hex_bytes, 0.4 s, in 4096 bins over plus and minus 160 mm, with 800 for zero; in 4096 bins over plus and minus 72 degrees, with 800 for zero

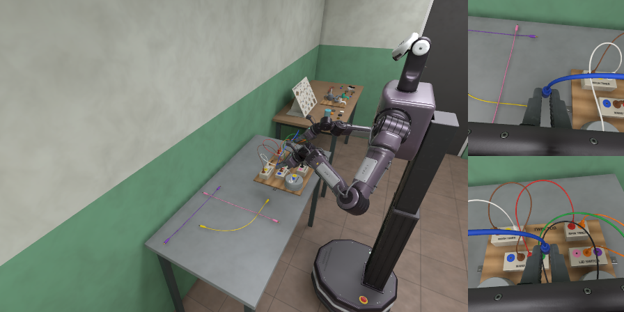R 374 839 1424, -63 68 37, 50 0 86, 11. L 210 837 1138, -64 68 36, 50 1 87, 11. Base. Camera 1095, -2 56 83, 100 4 0

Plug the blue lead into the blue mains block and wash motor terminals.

7FE7FF7FA800800800F237FD7FF7FA800800800FEE73562B7D5
